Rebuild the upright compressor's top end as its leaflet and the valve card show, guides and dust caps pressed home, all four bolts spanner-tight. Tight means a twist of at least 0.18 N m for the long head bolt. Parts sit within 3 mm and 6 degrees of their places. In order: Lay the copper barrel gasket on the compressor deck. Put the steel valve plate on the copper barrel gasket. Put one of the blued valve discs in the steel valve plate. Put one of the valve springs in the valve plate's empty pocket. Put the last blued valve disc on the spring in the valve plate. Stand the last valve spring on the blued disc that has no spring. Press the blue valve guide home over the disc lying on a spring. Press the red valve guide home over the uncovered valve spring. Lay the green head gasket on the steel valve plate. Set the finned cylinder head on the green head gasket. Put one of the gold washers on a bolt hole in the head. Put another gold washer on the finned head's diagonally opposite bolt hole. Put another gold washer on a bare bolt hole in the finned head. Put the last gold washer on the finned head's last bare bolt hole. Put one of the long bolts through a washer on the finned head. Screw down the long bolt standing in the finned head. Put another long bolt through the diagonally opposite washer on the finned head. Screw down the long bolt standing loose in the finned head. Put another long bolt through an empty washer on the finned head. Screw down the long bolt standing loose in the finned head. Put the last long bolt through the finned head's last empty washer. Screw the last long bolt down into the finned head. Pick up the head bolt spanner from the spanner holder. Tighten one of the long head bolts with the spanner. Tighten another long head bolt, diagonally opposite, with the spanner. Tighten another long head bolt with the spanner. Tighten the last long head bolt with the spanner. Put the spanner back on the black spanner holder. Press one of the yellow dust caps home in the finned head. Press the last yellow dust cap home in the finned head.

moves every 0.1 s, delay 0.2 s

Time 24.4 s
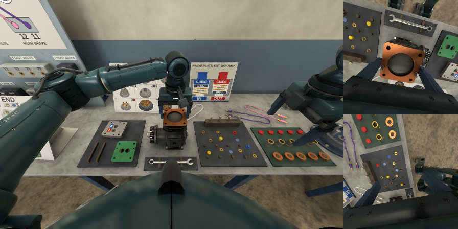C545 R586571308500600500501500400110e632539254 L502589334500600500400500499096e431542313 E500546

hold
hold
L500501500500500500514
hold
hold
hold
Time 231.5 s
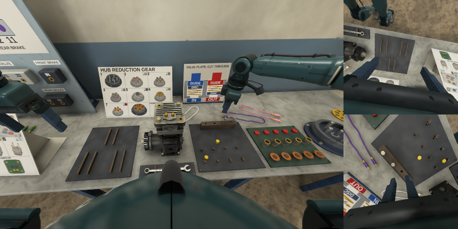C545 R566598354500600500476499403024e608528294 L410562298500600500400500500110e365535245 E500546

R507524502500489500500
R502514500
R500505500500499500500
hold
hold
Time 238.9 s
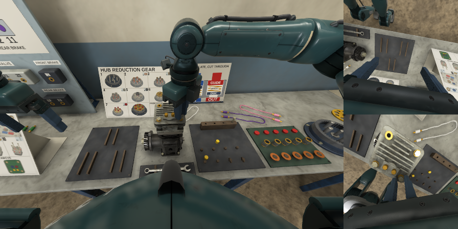C545 R506568318500600500558500581019e581516308 L410562298500600500400500500110e365535245 E500546

R500507500500507500500
R500504500500534500500
R501505501500552500500e500493498
R501505501500558500500e500490497
R501505500500559500500e499491497
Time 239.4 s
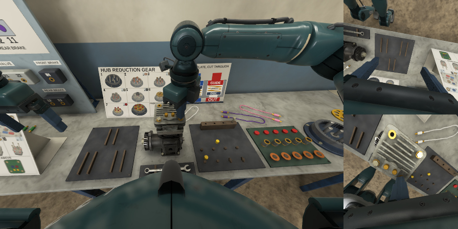C545 R506569318500600500577500563000e581515307 L410563299500600500400500500110e365535245 E500546

R501505500499559500500e499489496
R501505500499558500500
R501505499500558499500
R501505499500559499500e497490497
R501505499499559499500e497488496
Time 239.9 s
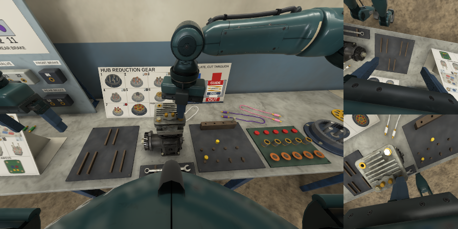C545 R506569319499600501597501475000e581510306 L410563298500600500400500500110e365535245 E500546

R500505499499559500500e497488495
R500505499499558500500e496488495
R500505499500558500500e496487495
R499505499500559500500e495487495
R499505499499559500500e494487494
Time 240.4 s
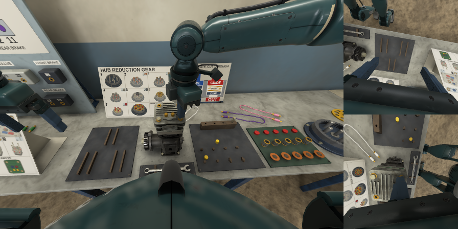C545 R506569319500600501527501404000e579503303 L410562298500600500400500500110e365535245 E500546

R499505499499558500500e493487494
R499505499499558500500e493487494
R498505499500558500500e492486493
R498505500500559500500e491485492
R498505500500559500500e490484491
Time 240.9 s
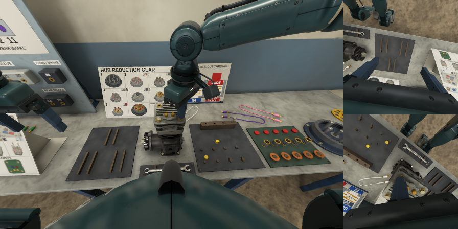C545 R507569318500600500423501436000e576494298 L410562299500600500400500500110e365535245 E500546

R498505500500559500500e489484491
R498505501500558500500e488484490
R499505501500558500500e487484489
R499505501500559501500e491490493
R499505502500547500500e496496498
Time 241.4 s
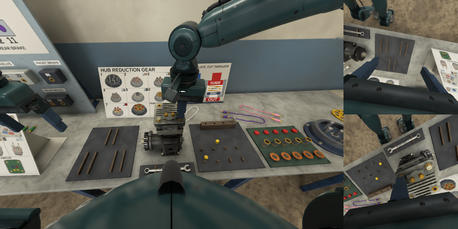C545 R506569318501600500406501535000e570485293 L410562299500600500400500500110e365535245 E500546

R499505502500524500500e498500501
hold
hold
R500500502
R500497502501497500500
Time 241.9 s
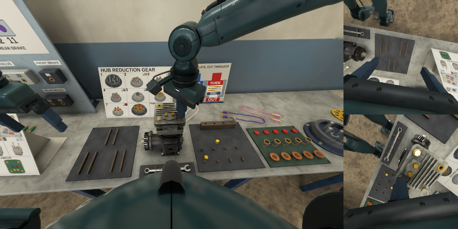C545 R506569318500600500429500570000e570484292 L410562299500600500400500500110e365535245 E500546

R499497501501477500500
R500498499500456500500e510513509
R500500500499445500500
R500500501500443500500e511517511
R500500500500443500500
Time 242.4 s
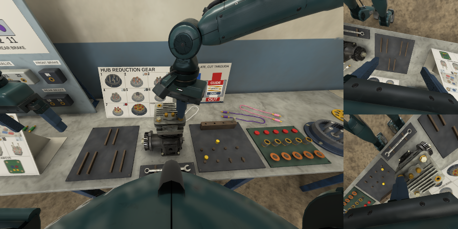C545 R506568318501600500406500535000e572486294 L410562298500600500400500500110e365535245 E500546

R500500499500443500500e508516510
R500500500500442500500
R500500500500442500500e506515508
R500501500499443500500
R500500500499443500500e504514507
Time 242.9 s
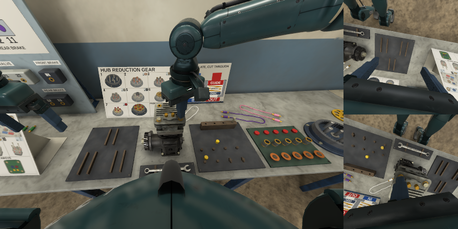C545 R506568318500600501430501428000e578497300 L410562298500600500400500500110e365535244 E500546

R500500501500442500500
R500500500500442500500e503513506
R500501500500443500500
R500500500500443500500e502512505
R500500500500442500500
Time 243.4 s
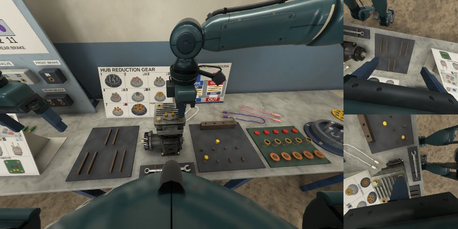C545 R506568318500600500527500404000e580505304 L410562298500600500400500500110e365535244 E500546

R499500500500442500500e502510504
R500501500500443500500
R500501500500443500500
R500500500500442500500e501512504
R500500500500442500500
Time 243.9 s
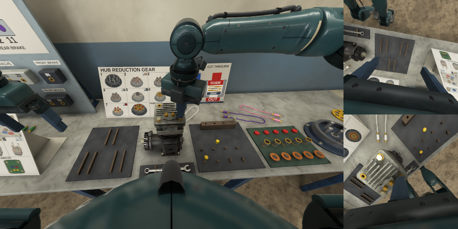C545 R506568318500600500597500475000e581512306 L410562298500600500400500500110e365535245 E500546

R500500500500443500500e501509503
R500501500500447500500
R500504500500466500500
R500507500500490500500
R500506500500521500500e500497499
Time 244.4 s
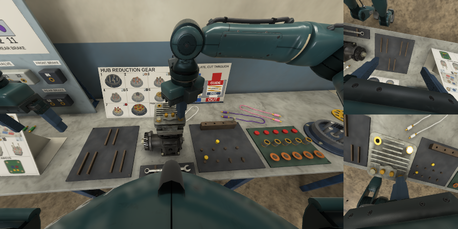C545 R506569318500600500579500562000e581517308 L410563298500600500400500500110e365535244 E500546

R500504500500545500500e501491497
R500504500499556500500e500491497
R500504500499558500500e500491497
R500504500500559500500e499491497
R500504500500559500500e498491497
